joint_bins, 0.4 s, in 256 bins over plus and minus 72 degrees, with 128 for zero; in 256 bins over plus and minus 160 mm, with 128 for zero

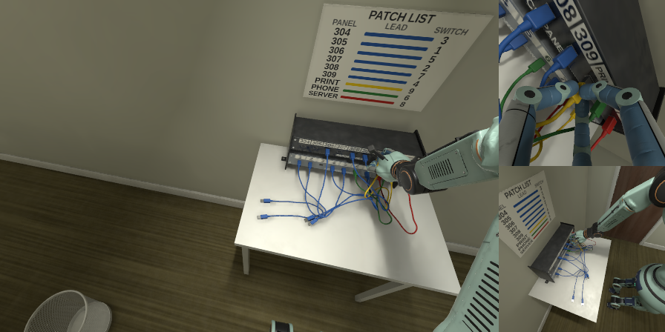R joints 14 32 112 -30 -23 80, 612 -118 173, 76 -1 -66, 32 -86 39, 6, tips 0 -13 145, 5 2 142, -13 8 146. Torso joints 266. Base. Camera 47 226 758, 61 13 -78, 21 -98 0

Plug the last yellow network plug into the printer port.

128 128 127 127 129 129 0 128 131 127 123 126 125 131 125 125 128 128 128 128
